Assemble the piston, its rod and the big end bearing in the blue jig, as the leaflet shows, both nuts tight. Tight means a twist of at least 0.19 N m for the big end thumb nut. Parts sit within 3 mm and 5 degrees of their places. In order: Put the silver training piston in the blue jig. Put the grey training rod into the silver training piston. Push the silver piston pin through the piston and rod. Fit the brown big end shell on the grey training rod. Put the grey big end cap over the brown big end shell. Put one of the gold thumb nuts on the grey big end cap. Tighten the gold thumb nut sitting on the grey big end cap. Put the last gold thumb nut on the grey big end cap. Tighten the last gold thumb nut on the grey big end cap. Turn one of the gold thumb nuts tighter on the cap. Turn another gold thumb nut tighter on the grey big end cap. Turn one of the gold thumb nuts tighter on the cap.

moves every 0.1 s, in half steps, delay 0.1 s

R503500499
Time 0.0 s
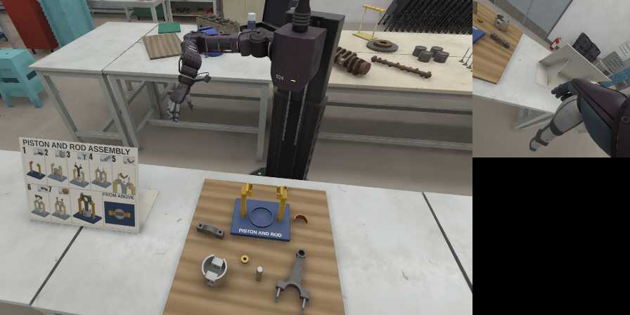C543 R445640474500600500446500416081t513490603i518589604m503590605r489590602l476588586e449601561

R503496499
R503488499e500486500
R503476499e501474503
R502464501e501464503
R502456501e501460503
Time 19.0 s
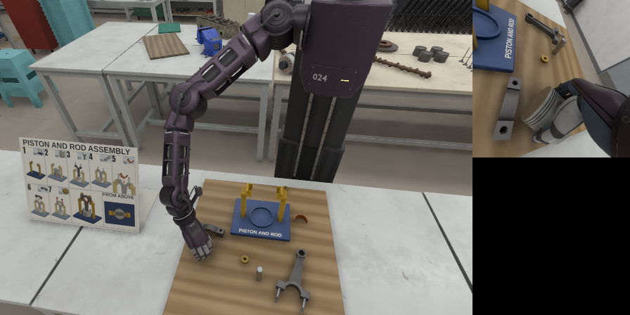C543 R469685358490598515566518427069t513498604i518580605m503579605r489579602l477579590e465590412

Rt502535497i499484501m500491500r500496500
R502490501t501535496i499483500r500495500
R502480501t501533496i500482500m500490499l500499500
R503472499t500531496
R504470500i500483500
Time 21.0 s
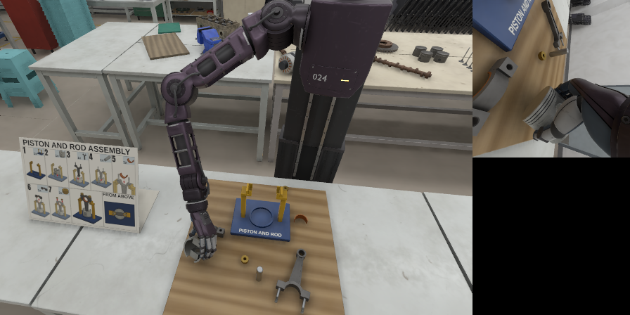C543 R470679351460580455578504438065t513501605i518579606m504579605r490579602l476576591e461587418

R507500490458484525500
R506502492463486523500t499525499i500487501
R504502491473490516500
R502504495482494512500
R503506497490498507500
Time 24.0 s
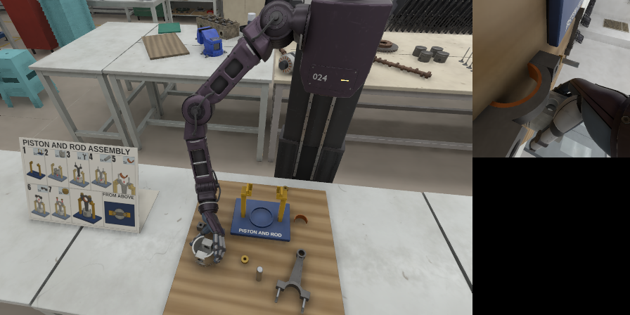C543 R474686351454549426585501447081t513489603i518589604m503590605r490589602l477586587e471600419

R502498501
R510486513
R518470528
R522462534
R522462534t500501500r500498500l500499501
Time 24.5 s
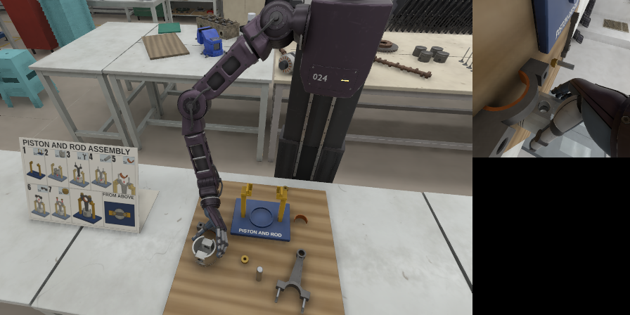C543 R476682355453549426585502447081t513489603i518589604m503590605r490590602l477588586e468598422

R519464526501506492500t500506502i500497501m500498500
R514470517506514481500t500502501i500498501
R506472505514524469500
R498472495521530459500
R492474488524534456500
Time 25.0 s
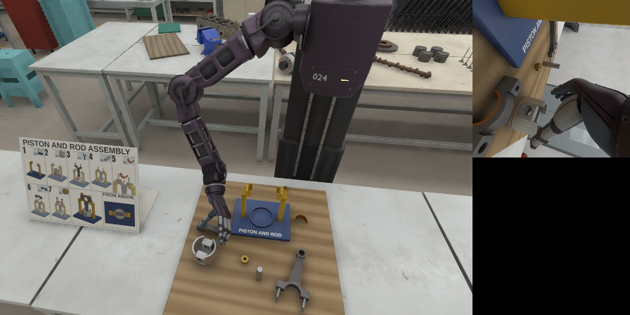C543 R479674360454562437577492436081t513492604i518587605m503588605r490588602l476587586e461591430

R488474482524538456500e482468492
R487478479525544459500
R488482477526548461500
R490486478522552466500
R492490479520556470500
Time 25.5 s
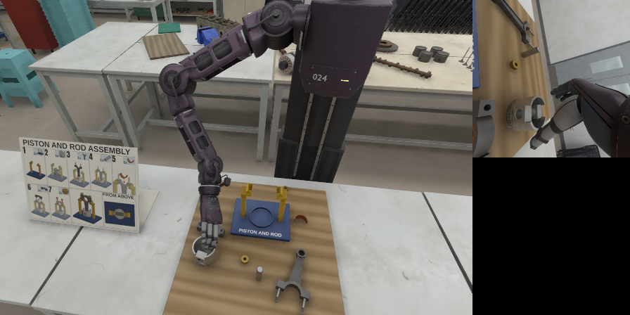C543 R476669356465589471541486410081t513492604i518586605m503588605r490588602l476587586e457583427

R494494480517560472500e502490461
R495498482514560478500
R495500482512560483500
R498502486508556486500
R500500489505544489500
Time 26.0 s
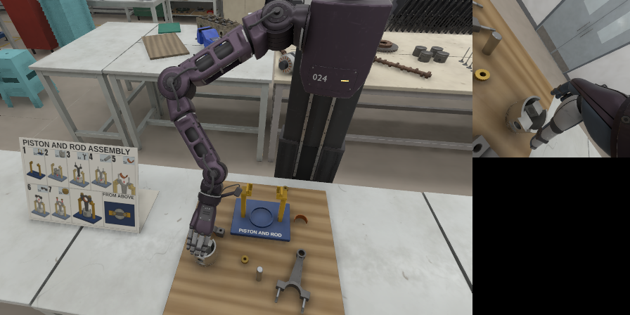C543 R474669351479598501480496402081t513492604i518586605m503588605r490588602l476587586e459582417

R501500494506532492500
R500500496504518495500
hold
hold
R502500501499500502500
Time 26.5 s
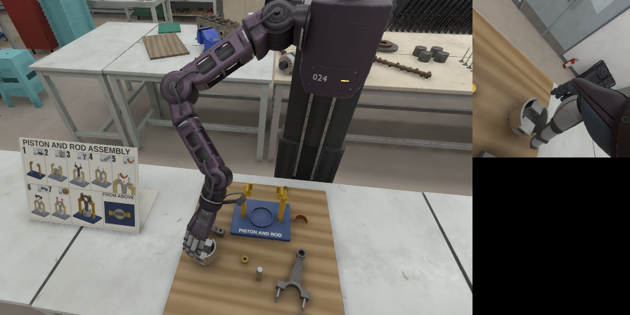C543 R474669350484598506466500406081t513492604i518586605m503588605r490588602l476587586e460583414

hold
hold
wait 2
R502512501t500503501i500499500m500499500r500498500l500498501
R502526501501498498500t500511502i500495501m500497500
R502530501t500504501i500499500m500499500r500498500
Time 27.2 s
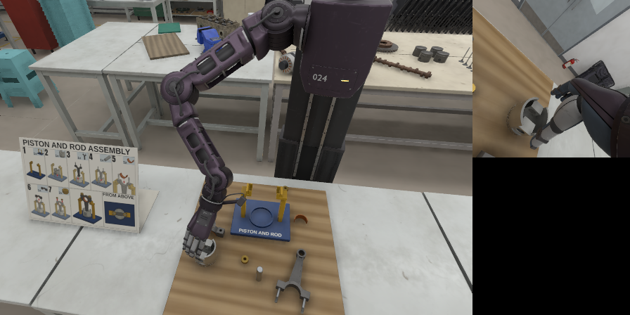C543 R474670350483598506466500406081t513492604i518586605m503588605r490588602l476586587e460584414

R502528501t500513502i500496501m500495501e510512493
R504528502t500495499i500505499m500499500e510512492
R502526501e511514494
R502524501e511514496
R502522501498500499500e510514498
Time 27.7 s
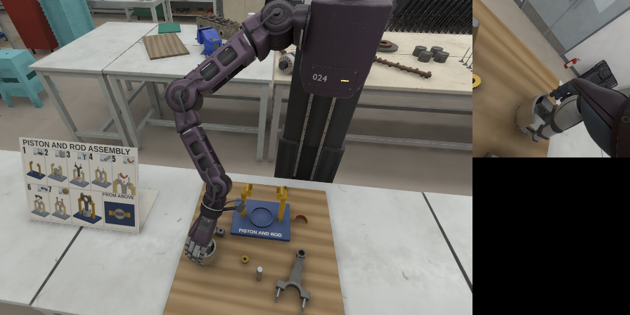C543 R474678351484598506466501406074t513497605i518583606m503584605r490586602l476585587e463588413

R502514501
hold
hold
Rt500505500i500498500m500494500r500495500l500499501
Rt500511500i500491500m500488500r500489500l500494503
Rt500511500r500489500l500493503
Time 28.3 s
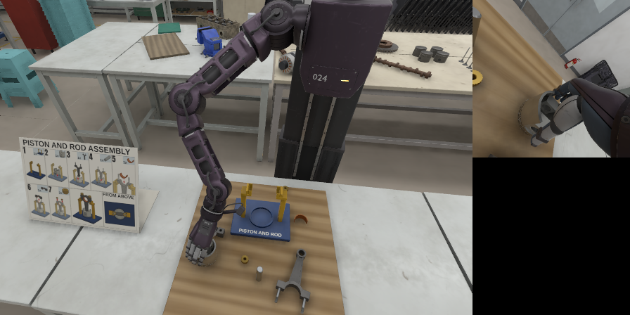C543 R474681351484599506466500406076t513495605i518584606m503584605r490584602l476585588e465590412

Rt500502500m500495500r500496500l501492503
Rt500504501i500504500m500498500r500499500l500496501
Rt501520499i500496501m500494499
Rt502535495i499487501m500491499
Rt502537493i499483500m500488498
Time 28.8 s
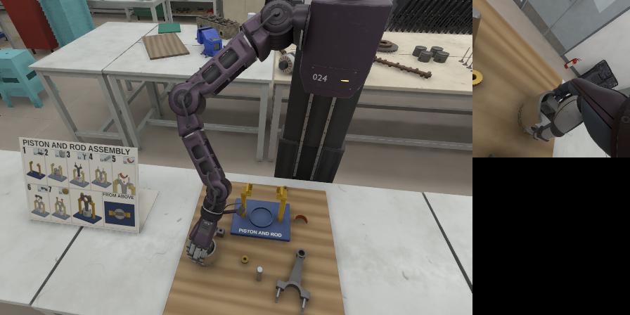C543 R474681351484599506466500406060t513504605i518578607m503577605r490575602l477576591e465590412

R502498501t501535493i500482500m500484498r500495500l500499501
R502490501i500481500r500494500
R502480501
R503472499t500535492
R502470501
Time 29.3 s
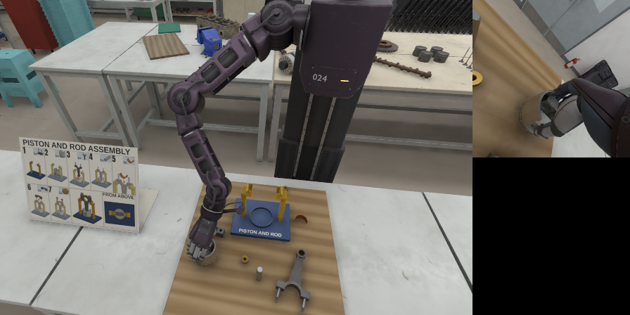C543 R474680351484599506466500406059t514506605i517577606m503577605r489574602l476575592e464589413

R502476501
hold
hold
hold
Rt499534493i500482500r501495500
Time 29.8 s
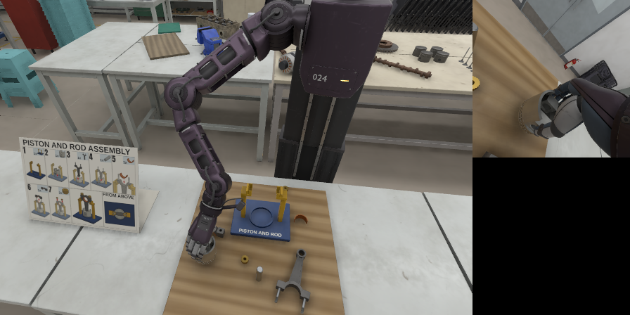C543 R474676351484599506466500406059t514506605i517577606m503577605r489574602l476575592e462587413

R503494503500498500500
R502474521497490492500
R499454541493478481500
R492448567490470469500t499533493i500484500m501485498
R487452588489466460500
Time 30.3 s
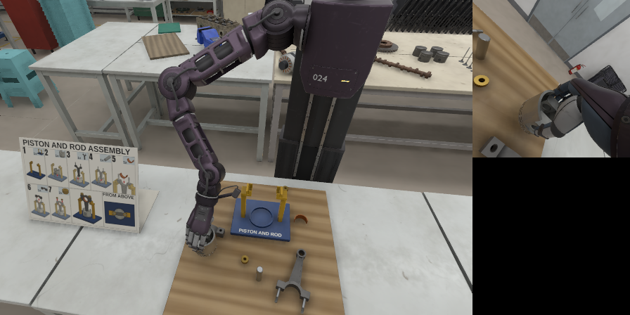C543 R474670356493600501477500403059t513506605i518577606m503577605r490574602l476575592e458582420

R491462599489466460500
R500472598491470465500
R508484589494476473500
R514490576496482480500
R522496569497486488500t502533494i499485500
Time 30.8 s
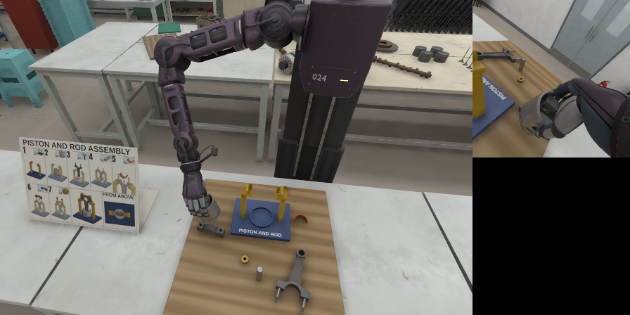C543 R473663380524597496503495400059t511505605i518577606m504577605r490574602l476575592e452571445

R529500568497490492500
R539502564497494497500
R549506561497496501500
R561508560498498504500
R575512562500504511500
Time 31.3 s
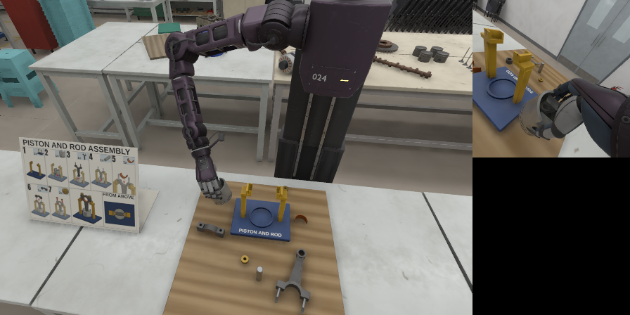C543 R485664400527596495510492401059t511505605i518577606m504577605r490574602l476575592e458573465

R588516559501508518500
R598518550502510525500t503533494e587558589
R602518537505514528500
R608520522506516531500
R606520504506518536500
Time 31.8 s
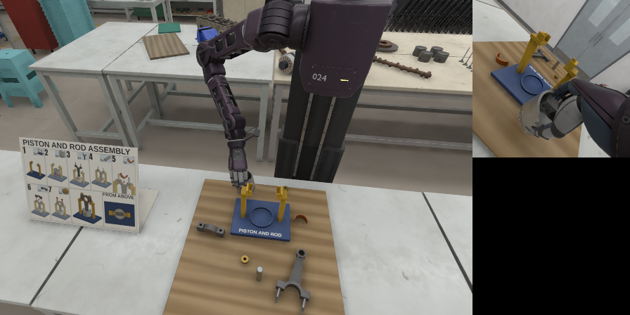C543 R507669412507600496502495400059t513505605i518577606m504577605r490574602l476575592e476585483

R587516473509518533500
R560510448508516526500
R528508433505510513500m500486498
R501506428
R490504425t500532494
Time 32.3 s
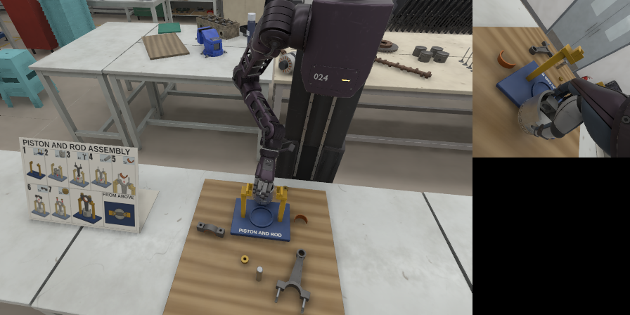C543 R522673402484599502489500401059t514505605i518577606m504577605r490574602l476575592e507606485

R491502428
R494500436
R496500450
R500498471
R500498489e492502490
